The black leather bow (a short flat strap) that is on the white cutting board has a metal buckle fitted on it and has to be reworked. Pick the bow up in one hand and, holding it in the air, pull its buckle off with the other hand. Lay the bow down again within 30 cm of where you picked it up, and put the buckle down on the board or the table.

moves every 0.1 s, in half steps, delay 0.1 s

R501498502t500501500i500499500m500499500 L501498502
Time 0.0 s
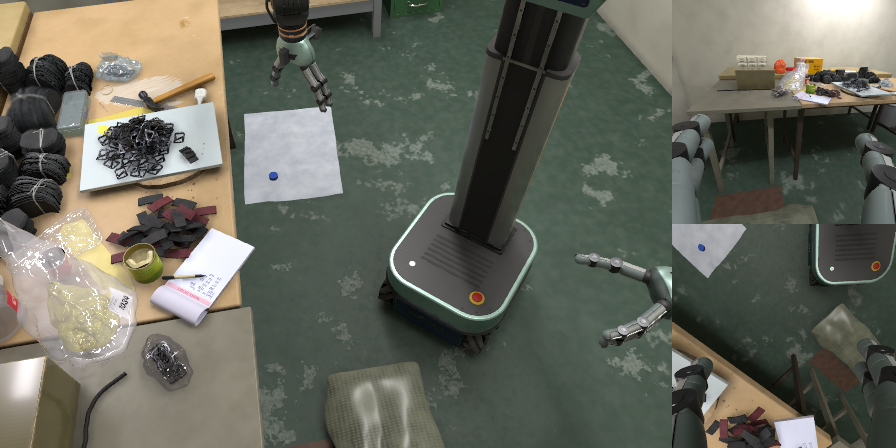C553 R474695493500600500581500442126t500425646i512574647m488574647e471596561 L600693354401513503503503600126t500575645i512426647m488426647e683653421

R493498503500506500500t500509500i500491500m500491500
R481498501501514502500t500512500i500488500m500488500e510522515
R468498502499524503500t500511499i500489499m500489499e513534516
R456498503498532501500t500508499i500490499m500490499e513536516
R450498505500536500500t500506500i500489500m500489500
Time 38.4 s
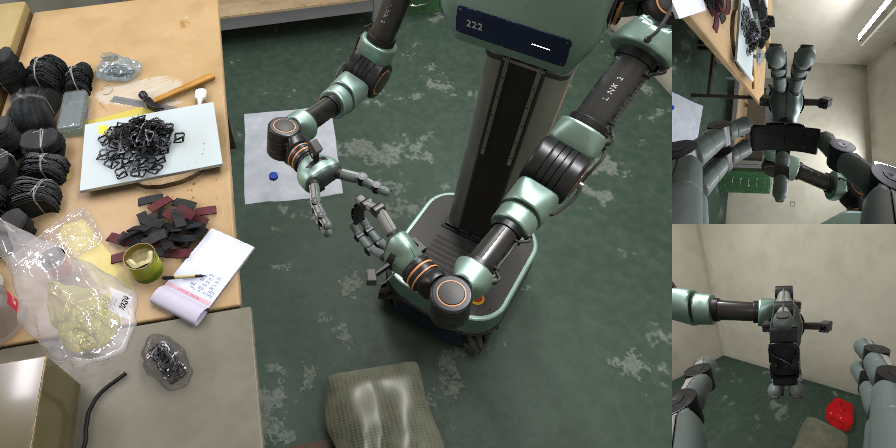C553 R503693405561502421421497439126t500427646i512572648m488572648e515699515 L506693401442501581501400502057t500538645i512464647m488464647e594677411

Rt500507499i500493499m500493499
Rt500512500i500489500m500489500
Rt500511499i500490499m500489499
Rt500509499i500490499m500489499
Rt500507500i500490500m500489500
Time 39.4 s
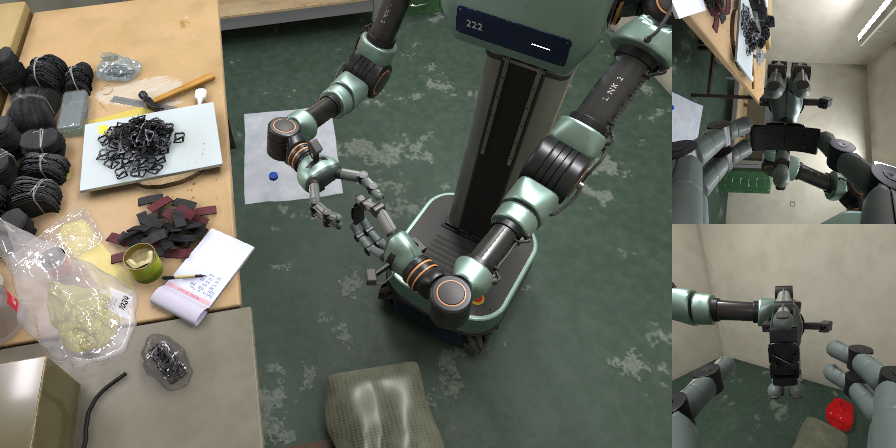C553 R503693405561502421421497439079t500447646i512544646m488542643e515699515 L506693401442501581501400502057t500538645i512464647m488464647e594677411

Rt500509497i500488486m500489489
Rt500510493i500490491m500496494
Rt500509490i500497496m500497498
Rt500512487i500497499m500497500
Rt500511490
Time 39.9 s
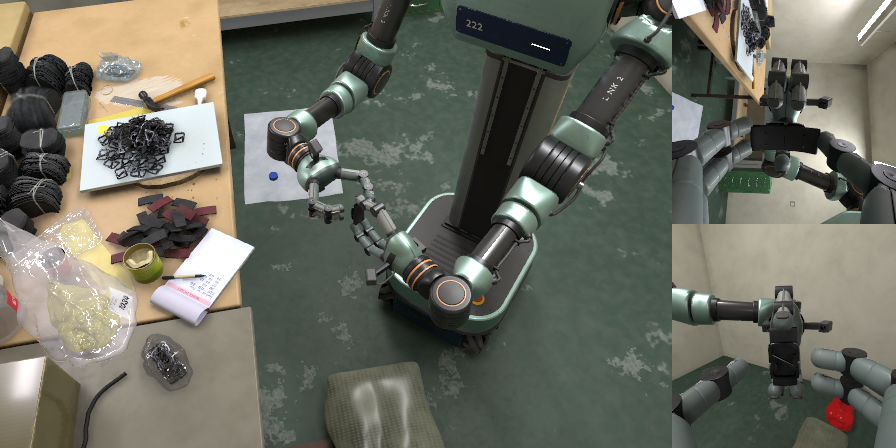C553 R503693405561502421421497439050t500462637i512529631m488529631e515699515 L506693401442501581501400502057t500538645i512464647m488464647e594677411

Rt500505499m500499500
Rt500498504i500496499m500497499
Rt500497501i500499500m500499500
Rt500501496
Rt500503496m500501500
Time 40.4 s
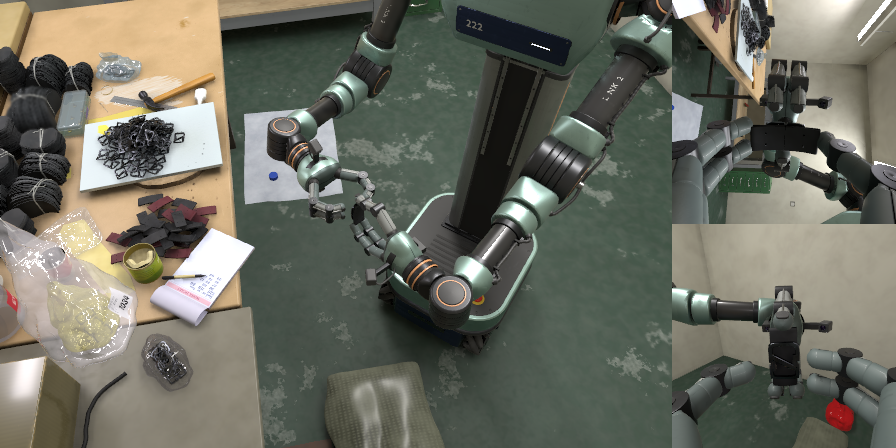C553 R503693405561502421421497439041t500468632i512526630m488526631e515699515 L506693401442501581501400502057t500538645i512464647m488464647e594677411

hold
Rt500502499
R504498500
hold
R503498499t500501500
R503498499
hold
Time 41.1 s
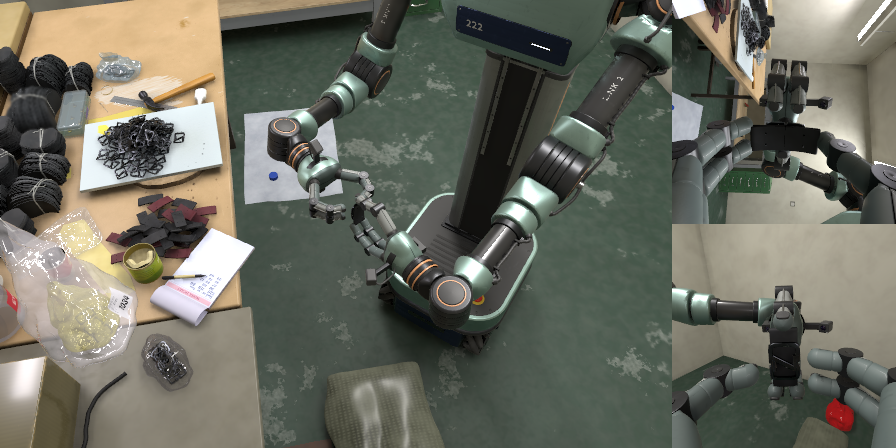C553 R503693405561502421421497439038t500471629i512527631m488527630e515699515 L506693401442501581501400502057t500538645i512464647m488464647e594677411

R503498499
hold
R504498500
R504498500
hold
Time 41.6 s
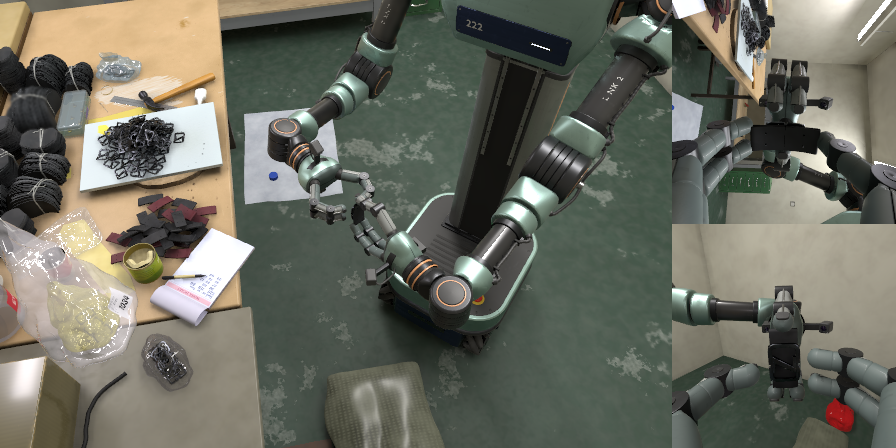C553 R504693404561502421421497439038t500472629i512527631m488527630e515699515 L506693401442501581501400502057t500538645i512464647m488464647e594677411

R503498499
hold
R503498499
hold
R504498500
hold
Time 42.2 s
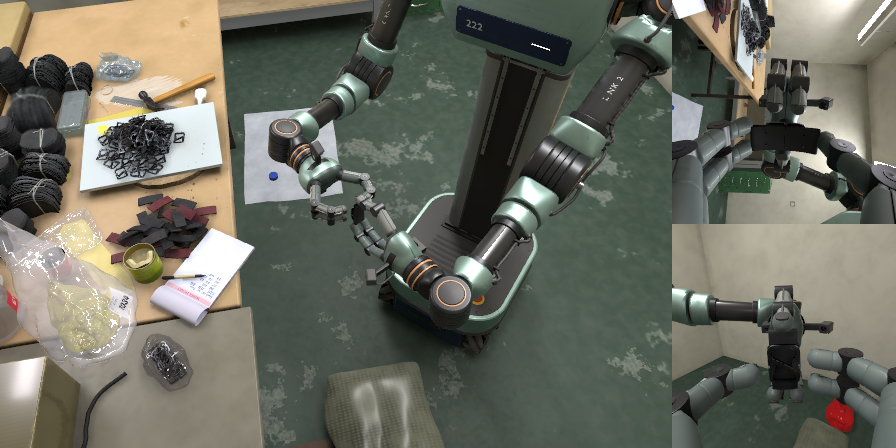C553 R504693404561502421421497439038t500472629i512527631m488527630e516700514 L506693401442501581501400502057t500538645i512464647m488464647e594677411

R503498499
R503498499
hold
hold
R503498499
hold
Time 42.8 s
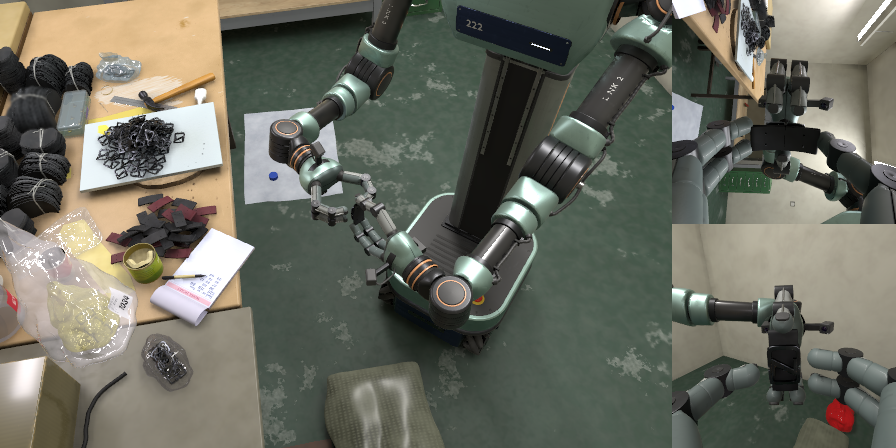C553 R504694403561502421421497439038t500472629i512527631m488527630e516700514 L506693401442501581501400502057t500538645i512464647m488464647e594677411

hold
hold
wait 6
R504498500t500508500i500492500m500492500
R504496500t500512500i500488500m500488500
Rt500511500i500489500m500488500
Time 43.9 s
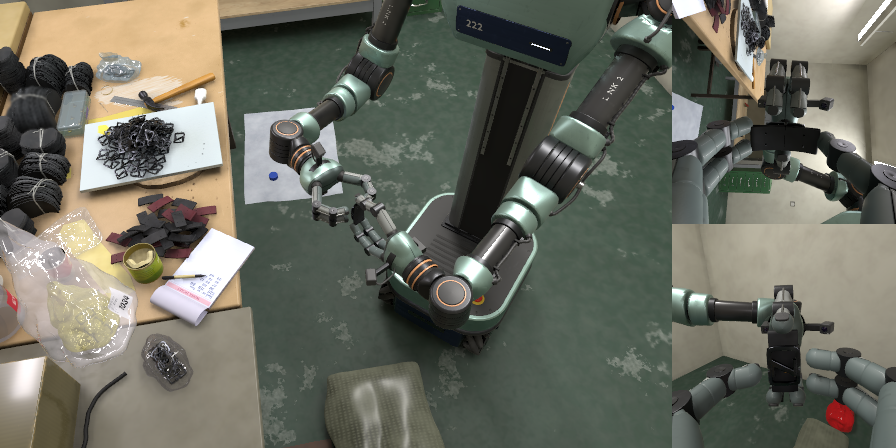C553 R505694403561502421421497439031t500476630i512523631m488523631e516700513 L506693401442501581501400502057t500538645i512464647m488464647e594677411

Rt500507500i500495500m500495500
Rt500496499i500499499m500499499
Rt500498498i500497498m500498498
Rt500499497i500496497m500497497
Ri500497498m500497498
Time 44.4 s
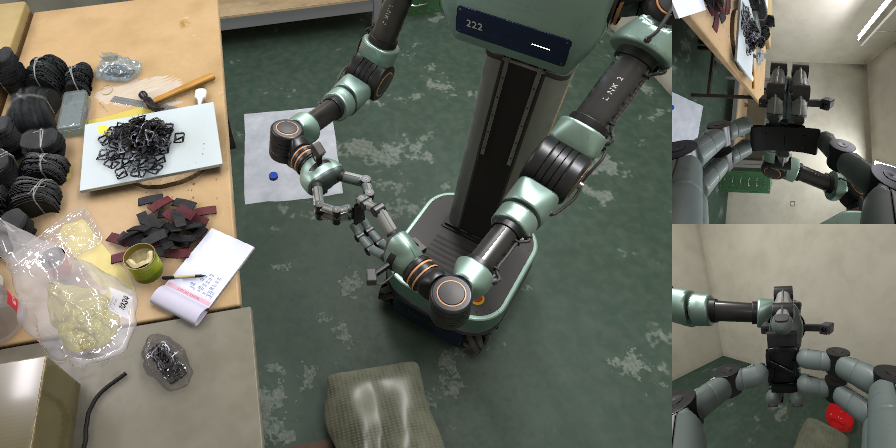C553 R504693403561502421421497439022t500478629i512518631m488518630e516700513 L506693401442501581501400502057t500538645i512464647m488464647e594677411

R504498502t500503499i500495499m500495499
hold
hold
Ri500495498
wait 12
Rt500505498i500494497m500494497
R502498501i500493497
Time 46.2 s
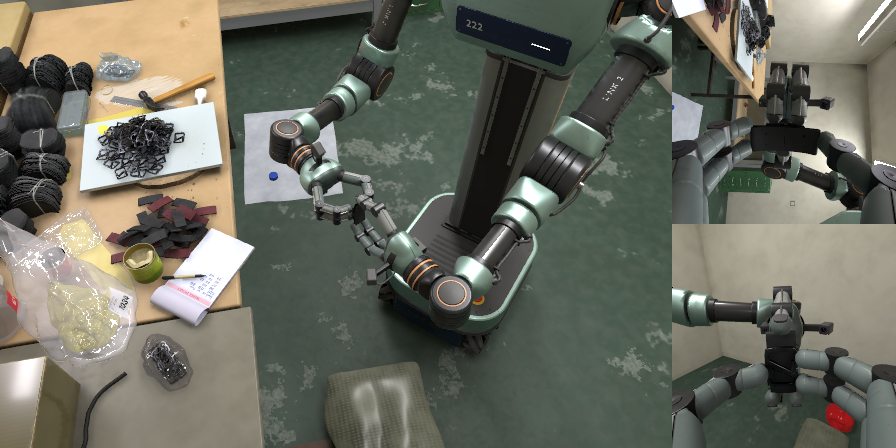C553 R504693403561502421421497439021t500479629i512517631m488517631e516700513 L506693401442501581501400502057t500538645i512464647m488464647e594677411

R501498503
R501498503
Rt500506497
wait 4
R501498503
R499498502
R499498502
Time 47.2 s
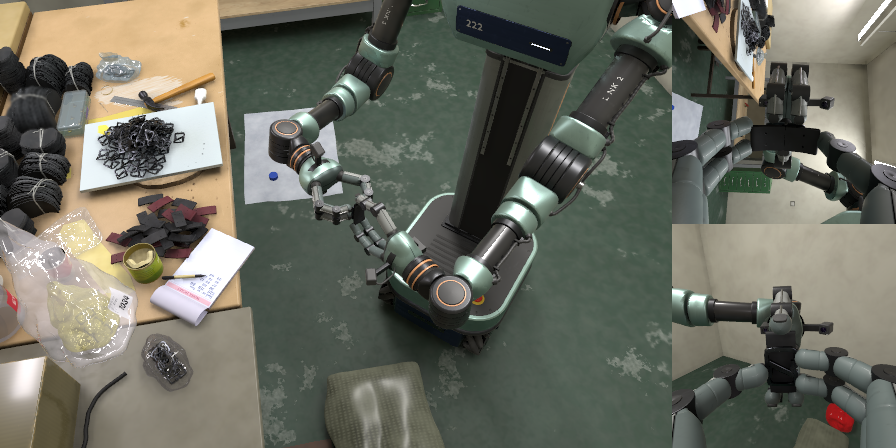C553 R504693403561502421421497439021t500478629i512517631m488517631e516700513 L506693401442501581501400502057t500538645i512464647m488464647e593677411

R498498504
hold
hold
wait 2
R500498504
hold
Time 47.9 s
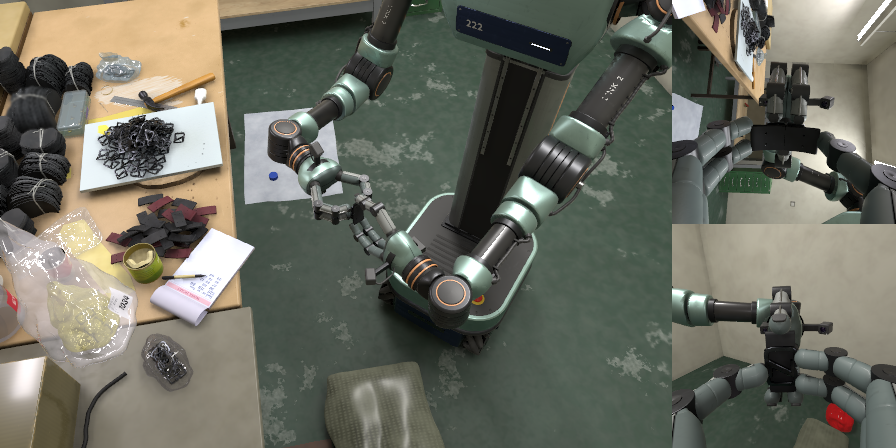C553 R504693403561502421421497439021t500478629i512517631m488517631e515699513 L506693401442501581501400502057t500538645i512464647m488464647e593677411

R500498504
R501498503
hold
hold
R494498513
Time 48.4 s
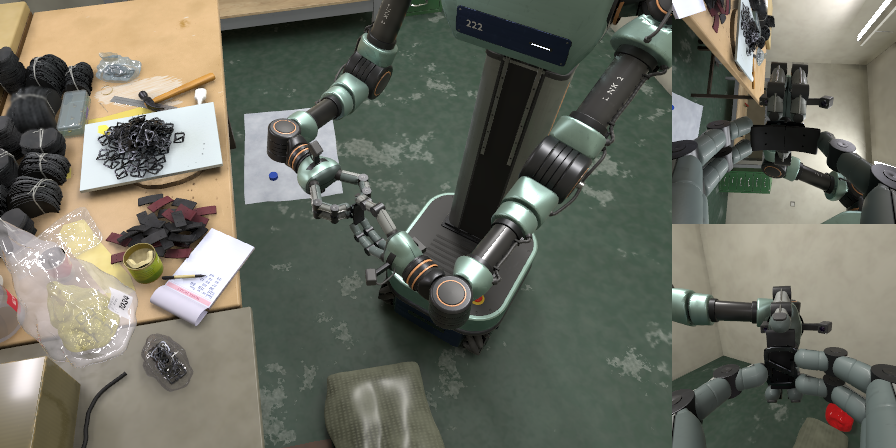C553 R503693404561502421421497439021t500478630i512517631m488517631e515699514 L506693401442501581501400502057t500538645i512464647m488464647e594677411

R483498525
R474500538503498504500
R464506549504496509500
R450514560509494518500
R438520570514492525500
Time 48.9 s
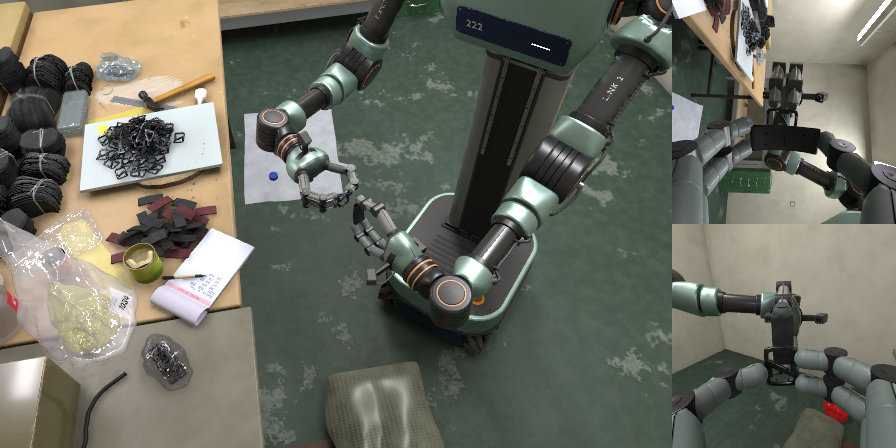C553 R496695413562507422422495437021t500478630i512517631m488517631e509697521 L506693401442501581501400502057t500538645i512464647m488464647e594677411

R434522574519492530500
R434524574520490532500
R440524571518490531500
R437524571520490532500
R436524573520492532500
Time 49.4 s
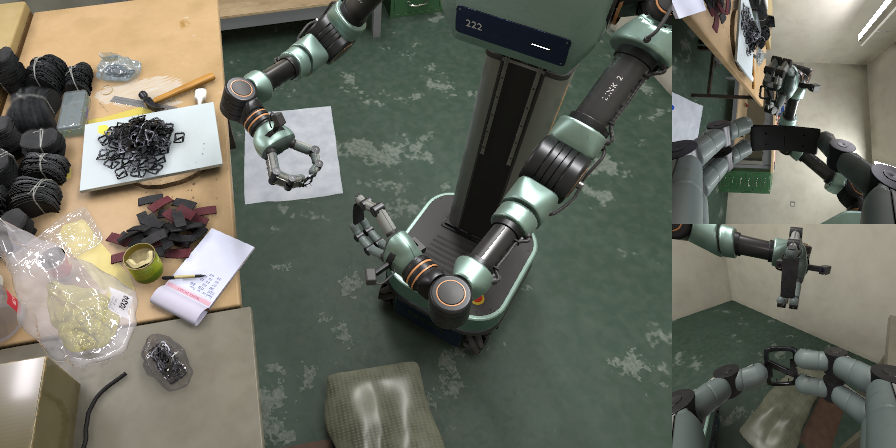C553 R478702433562537431430486430021t500478630i512517631m488517631e493687534 L506693401442501581501400502057t500538645i512464647m488464647e594677411

R436522573520492532500
R439524572520490532500
R438522574520490532500
R438522574521492530500
R438522574521492530500
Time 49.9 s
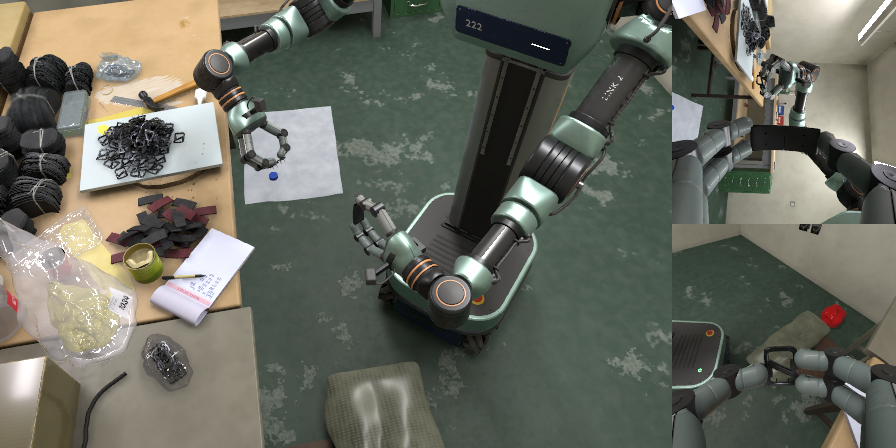C553 R462709451553563444441480422021t500478630i512517631m488517631e484675543 L506693401442501581501400502057t500538645i512464647m488464647e594677411

R437522576521490530500
R436522578521490530500
R436522578521490533500
R437520576521490533500
R438520574521490530500
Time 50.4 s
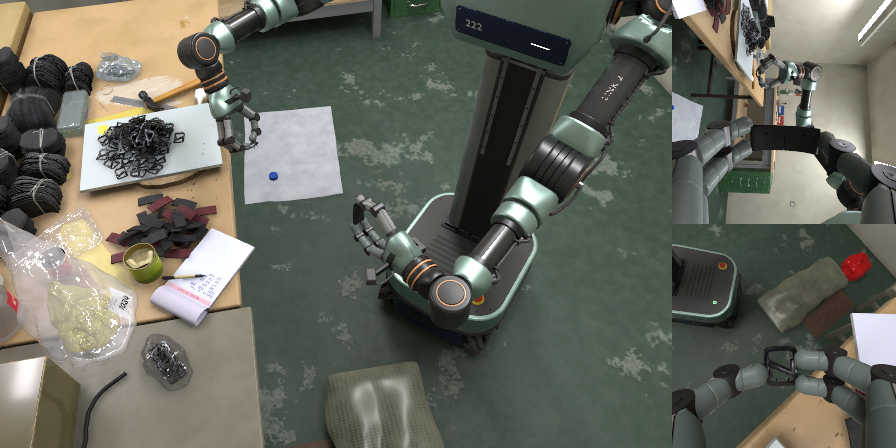C553 R442717474534587464455481413021t500478630i512517631m488517631e479666551 L506693401442501581501400502057t500538645i512464647m488464647e594677411

R435522577522490531500
R435520575522490531500
R436520578522490531500
R437520576521490529500
R437520576521488529500
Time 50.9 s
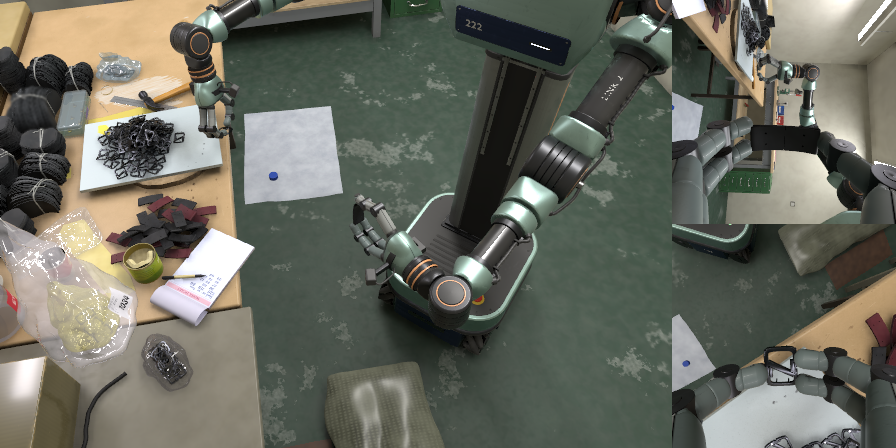C553 R423724495511598484468488406021t500478630i512516631m488517631e478659555 L506693401442501581501400502057t500538645i512464647m488464647e594677411

R435522577522488531500
R439524572521490530500
R456534556516492521500
R473542536511496514500
R490540515
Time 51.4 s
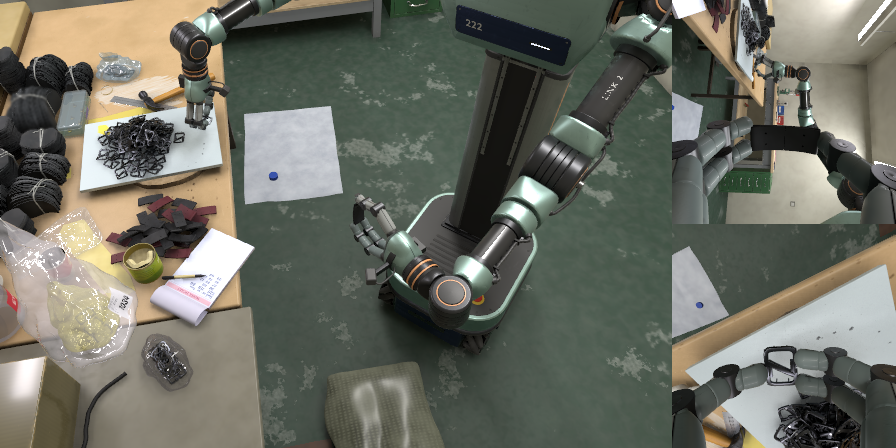C553 R407732513489599501478499402021t500478630i512516631m488517631e478658557 L506693401442501581501400502057t500538645i512464647m488464647e594677411

R500532504503500504500
R502520501
R504512500
hold
hold
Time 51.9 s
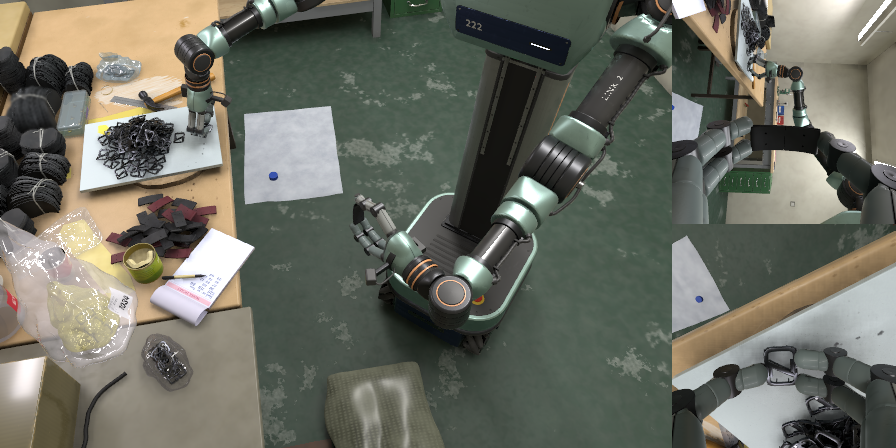C553 R406739514487599503478500402021t500478629i512516631m488516631e480664554 L506693401442501581501400502057t500538645i512464647m488464647e594677411

R502498501
hold
hold
R501498503498500495500
R499500502496500487500
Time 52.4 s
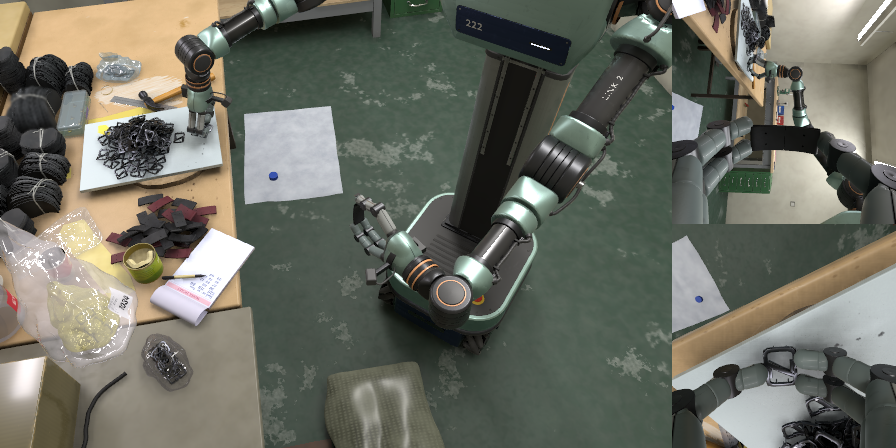C553 R406739514487599503478500402021t500478629i512516631m488516630e480665554 L506693401442501581501400502057t500538645i512464647m488464647e594677411

R500500500496500485500
R503500499497500487500
R504500500499500493500
hold
hold
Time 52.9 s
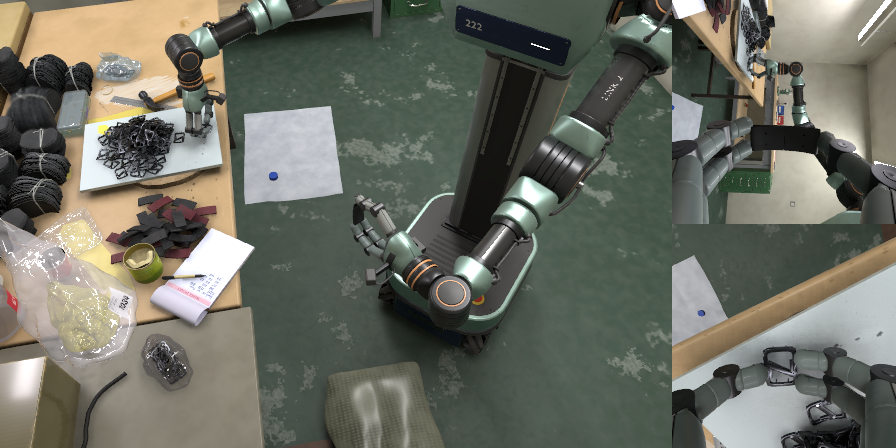C553 R406740514497600500478500402021t500478629i512516631m488516630e478666548 L506693401442501581501400502057t500538645i512464647m488464647e594677411

Rt500505497i500496498m500496498
Rt500502499i500499499m500499499
Rt500499500i500501500m500501500
Rt500498500i500502500m500502500
Rt500496500i500504500m500504500
Rt500495500i500505500m500505500
Ri500508500m500507500
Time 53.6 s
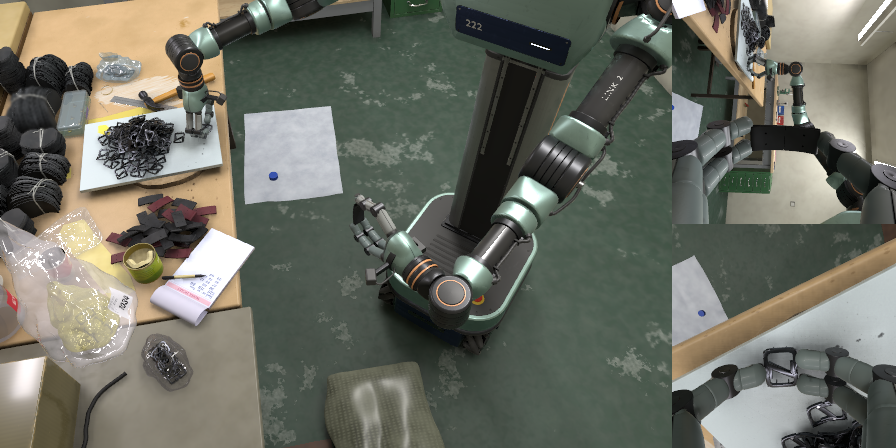C553 R406740514497600500478500402025t500476629i512518631m488518630e479666548 L506693401442501581501400502057t500538645i512464647m488464647e594677411

Ri500506500
hold
hold
Rt500501500
hold
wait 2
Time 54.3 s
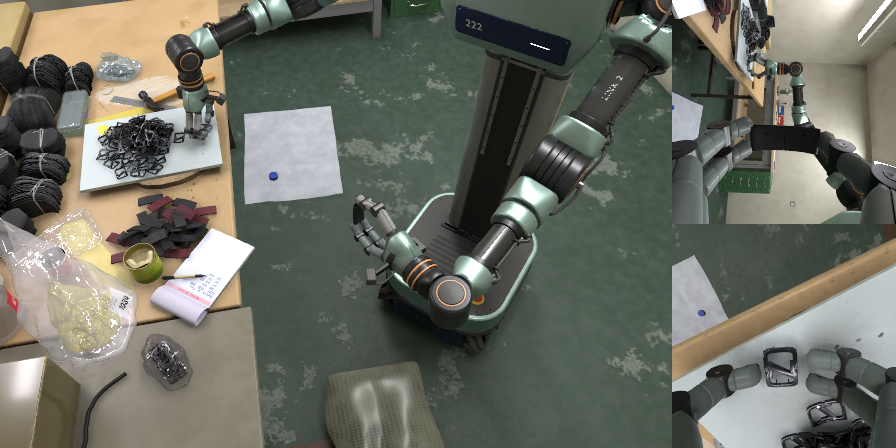C553 R406740514497600500478500402035t500474629i512525631m488525630e479666548 L506693401442501581501400502057t500538645i512464647m488464647e594677411

R502494501
R504486502
R505474498498500499500
R512458490497500496500
R521448479495502493500
R541452458488508485500
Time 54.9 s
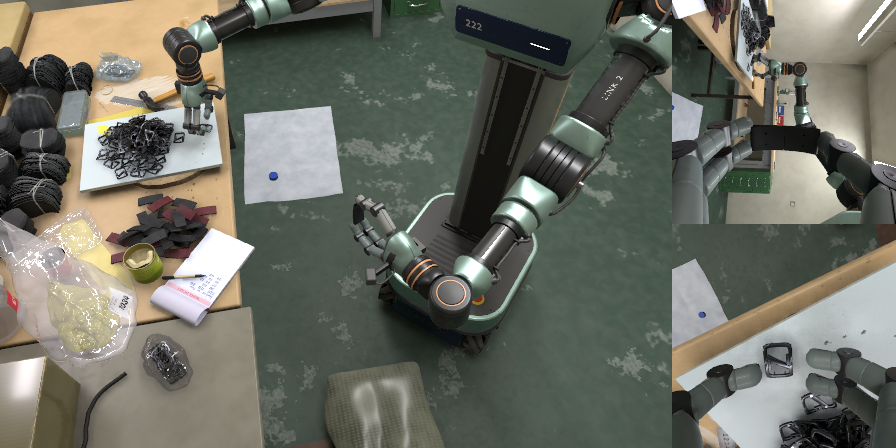C553 R407734512499600499478499402035t500474629i512525631m488525630e478664550 L506693401442501581501400502057t500538645i512464647m488464647e594677411

R560464438483510476500
R568470427480510472500
R571472421479512471500
R569472425479512471500
R571474426479512471500
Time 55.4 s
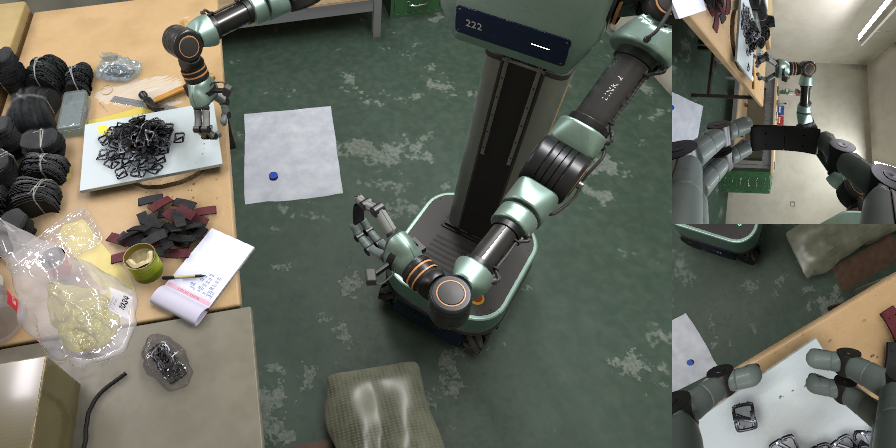C553 R423725494520596482467489406035t500474629i512525631m488525630e477663551 L506693401442501581501400502057t500538645i512464647m488464647e594677411

R572474424479512471500
R570472423479510471500
R570472423479510471500
R571472426481512470500
R571472426481512470500
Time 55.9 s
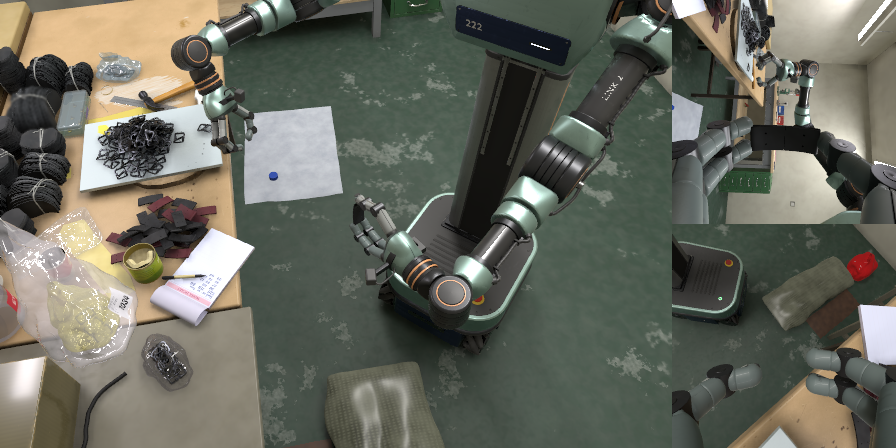C553 R442718473540583462454482413035t500474629i512525631m488525630e479667548 L506693401442501581501400502057t500538645i512464647m488464647e594677411

R569472425479510471500
R568474427479510471500
R570472428481510470500
R571472426481510470500
R571470426479510470500
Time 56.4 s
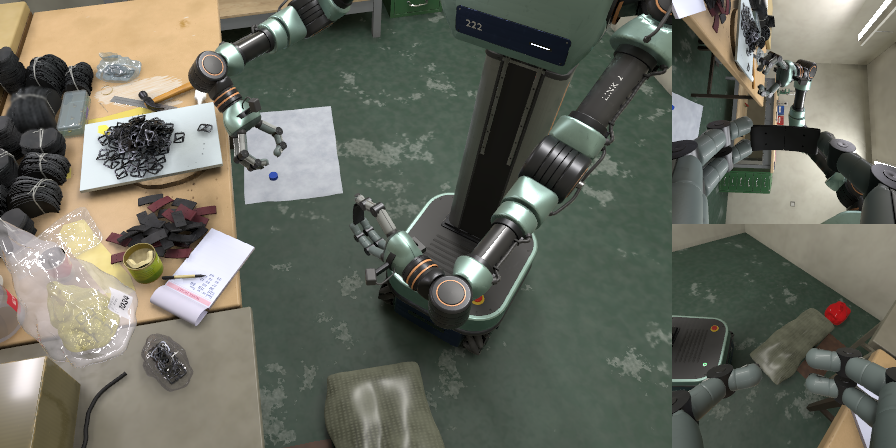C553 R461711452556561444441482421035t500474629i512525631m488525630e483675543 L506693401442501581501400502057t500538645i512464647m488464647e594677411

R570470428479512470500
R573470427479512470500
R572470429481510470500
R572470429479510470500
R571468430479512470500
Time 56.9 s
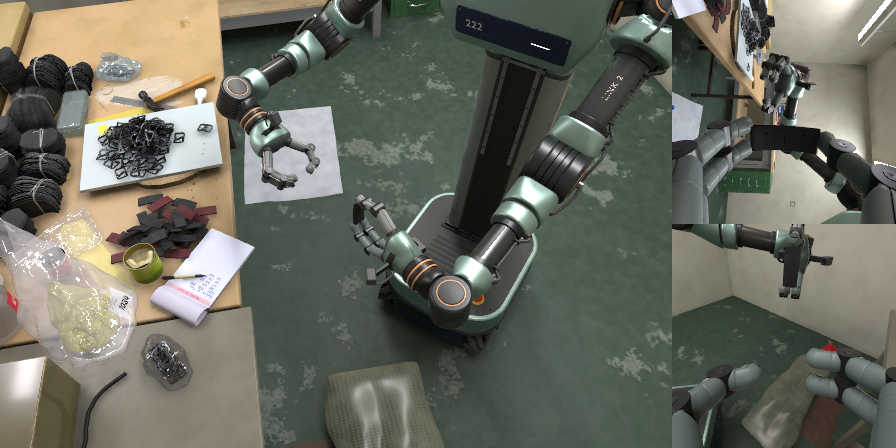C553 R479703432563533430429487431035t500474629i512525631m488525630e492686535 L506693401442501581501400502057t500538645i512464647m488464647e594677411

R571468430481512470500
R572468429481512470500
R569472429484510474500
R561480437488508480500
R548486448492504489500
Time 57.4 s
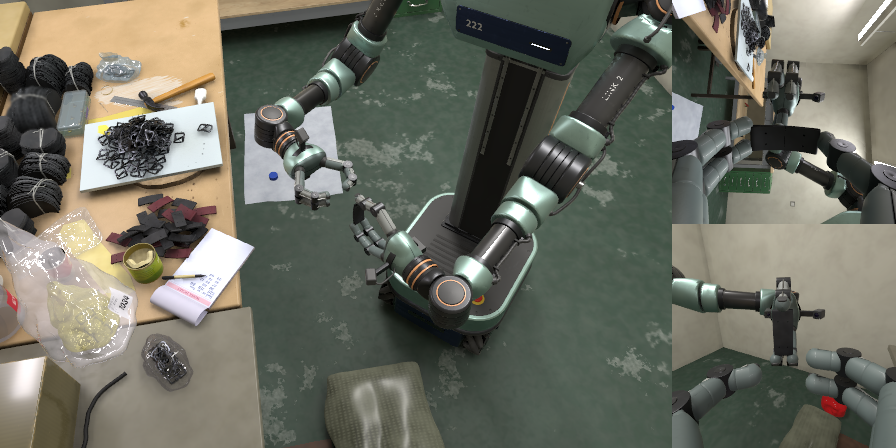C553 R497695412560504420420496440035t500474629i512525631m488525630e508697524 L506693401442501581501400502057t500538645i512464647m488464647e593677411

R536494460
R527496469
R520498479500500500500
R513498487
R507498495
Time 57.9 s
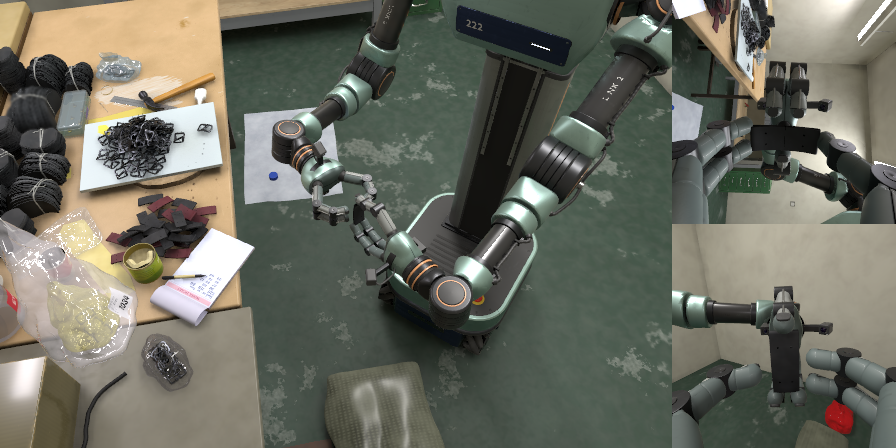C553 R505694403559500420420498441035t500474629i512525631m488525630e517700514 L506693401442501581501400502057t500538645i512464647m488464647e593677411

hold
hold
R500498500t500504500i500496500m500496500
Rt500512500i500488500m500488500
Ri500488500
Rt500500499i500499499m500500499
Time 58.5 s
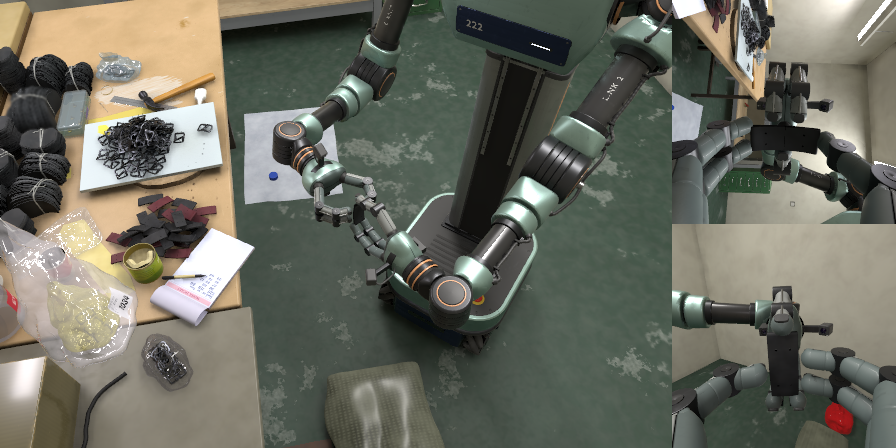C553 R505693402559500420420498441021t500481629i512519631m488519631e518700513 L506693401442501581501400502057t500538645i512464647m488464647e594677411

R502498501t500500498i500500498m500500498
hold
R500498500t500504499i500497499m500497499
Rt500502501i500498501m500498501
Rt500499501i500501501m500497501
Rt500501499i500500501m500500501
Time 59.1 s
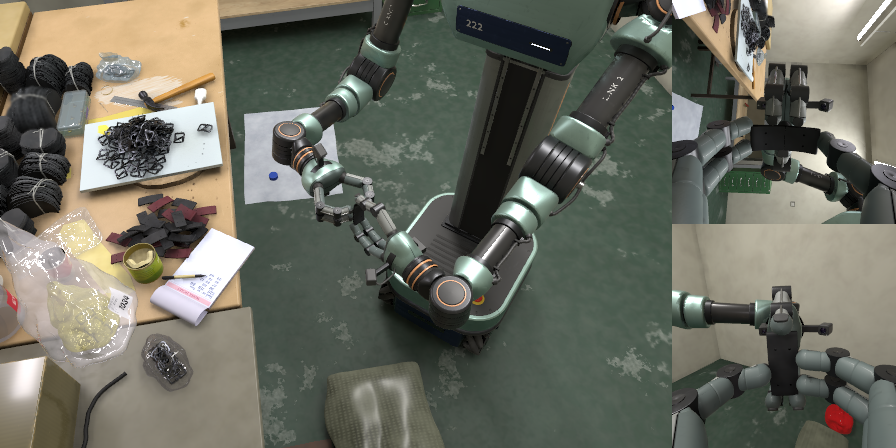C553 R505694402559500420420498441019t500481629i512517630m488517630e517700513 L506693401441501581501400502057t500538645i512464647m488464647e593677411

Rt500504498i500498499m500499499
Rt500506497i500496498m500498498
Rm500497498
Rt500507497i500496498m500496498
hold
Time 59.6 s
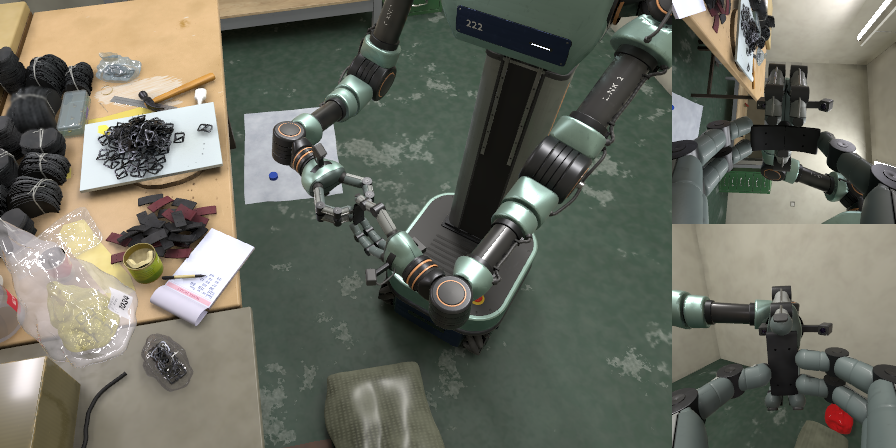C553 R505694402559500420420498441019t500481629i512517630m488517630e517700513 L506693401442501581501400502057t500538645i512464647m488464647e593677411

hold
R501498503
hold
R501498503
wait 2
Lt500488498i500509499m500509499
Lt500496500i500503500m500503500
Lt500501500i500499500m500499500
Lt500502500i500498500m500498500
Lt500503500i500497500m500497500
Lt500504500i500496500m500496500
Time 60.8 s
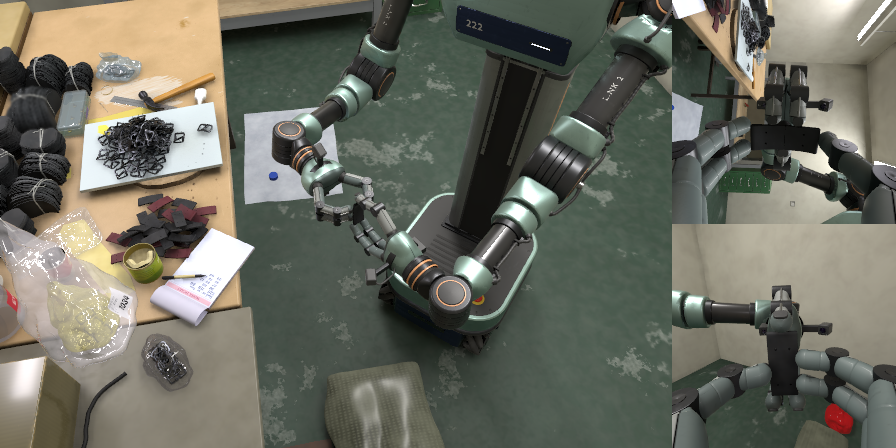C553 R505694402559500419420498441019t500481629i512517630m488517630e517700514 L506693401442501581501400502061t500540646i512462647m488462647e593677411

Lt500511500i500489500m500489500
Lt500510500i500489500m500489500
hold
hold
hold
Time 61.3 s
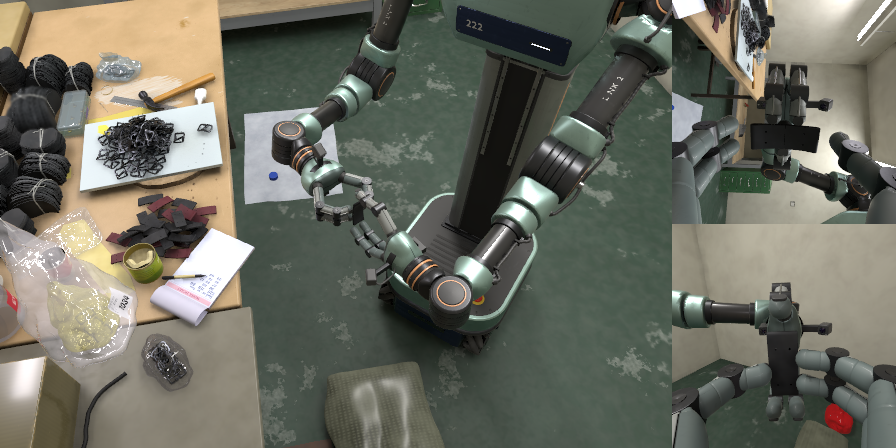C553 R505694402559500419420498441019t500481629i512517630m488517630e517700514 L506693401442501581501400502084t500551646i512450647m488450647e594677411

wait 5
R501498503
R494498513 L506498496
R484500523502500501500 L512498490
R471502535502498505500 L518498482
R462506544504496509500 L522498475
R447516552511492519500 L528498467
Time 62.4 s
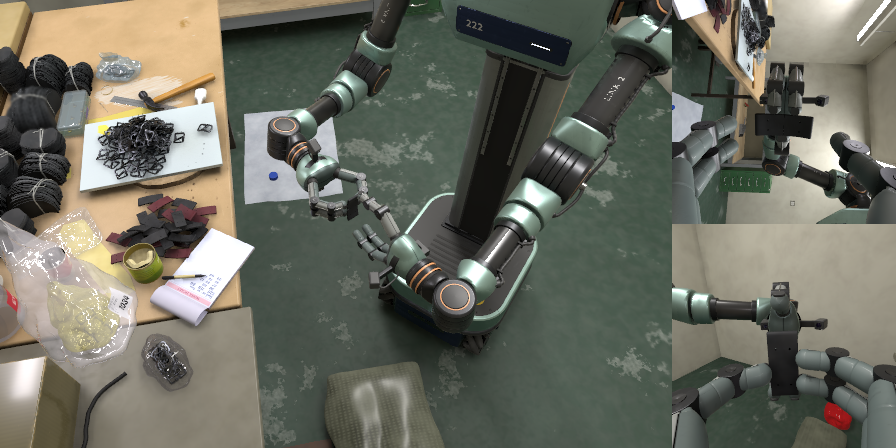C553 R501694407560502420420497440019t500481629i512517630m488517630e514699518 L508694398442501581501400502084t500551646i512450647m488450647e594676409

R436522555513488527500 L532496462
R432524555515488532500 L533496461
R434526556515488532500 L533498461
R435524559515488532500 L530498466
R435524559517486533500 L526498471
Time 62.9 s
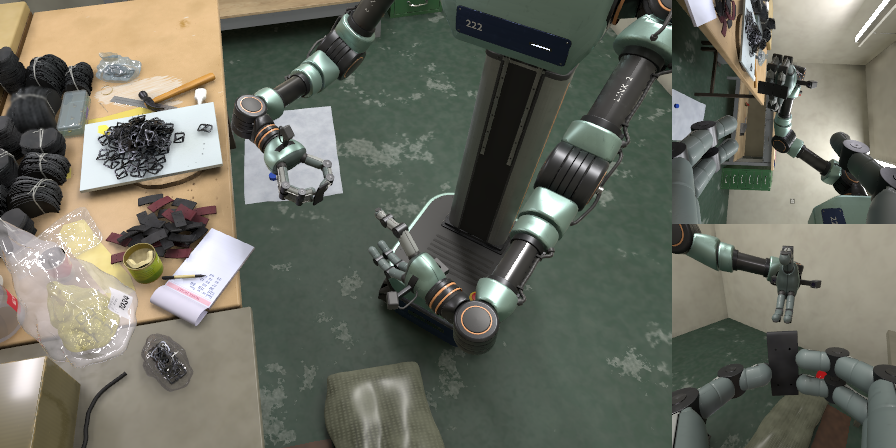C553 R484701421564526427428487432019t500481629i512517630m488517630e498691525 L515694388442501581501400502084t500551646i512450647m488450647e597672401

R433524558517486533500 L520496479
R433526558518488531500 L515496488
R434524561518488531500 L511496496
R434522561518488531500
R434522561516488530500
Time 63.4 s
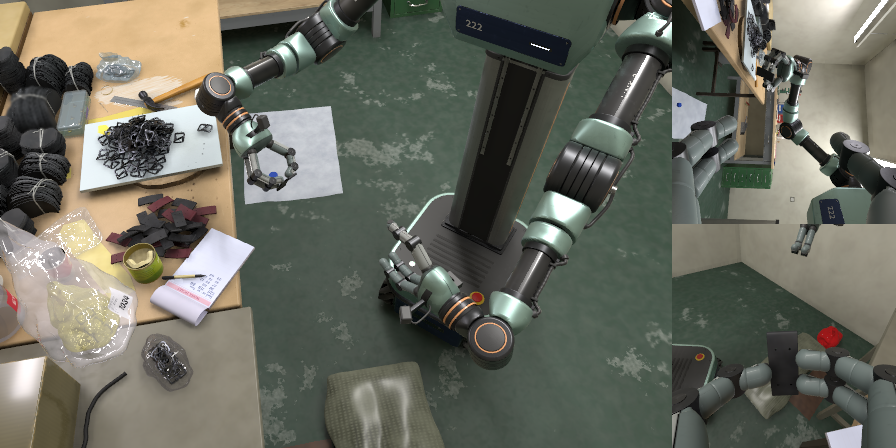C553 R466709437560554441442479422019t500481629i512517630m488517630e487682529 L519694382442501581501400502084t500551646i512450647m488450647e598666396

R434524561515488532500
R433524563517488533500 L504498502
R433522563520488532500
R433520563518488531500
R433522563518486531500
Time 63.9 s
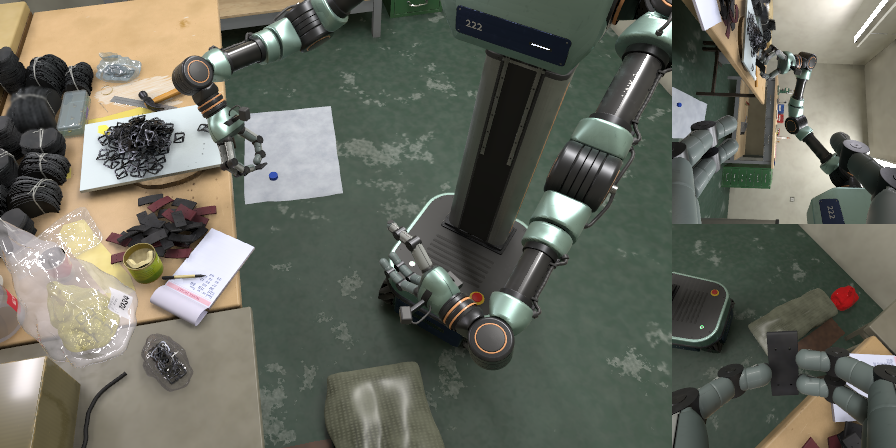C553 R447716454546578457458477412019t500481629i512517630m488517630e481676531 L519694382442501581501400502084t500551646i512450647m488450647e597665396

R435522563518486531500
R433520563521486530500
R433520563521488530500
R433520563520486532500
R433520563518486531500
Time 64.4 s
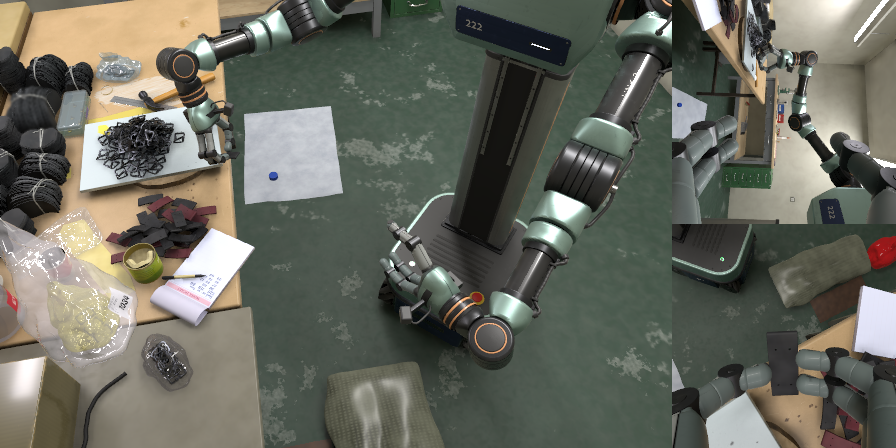C553 R427723472527594477475483405019t500482629i512517630m488517630e477672531 L519694382442501581501400502084t500551646i512450647m488450647e597665396

R433520563519486530500
R436522562521486530500
R437526558519488530500
R453534544514490521500
R472542529509494513500
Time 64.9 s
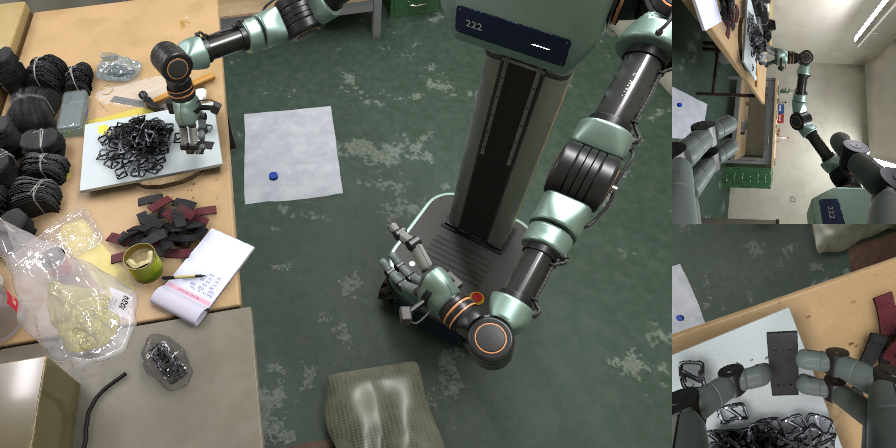C553 R410729487504600494490494401019t500482629i512517630m488517630e476670532 L519694382442501581501400502084t500551646i512450647m488450647e597665396

R490540511504498509500
R498532504
R502520501
R503512499
hold
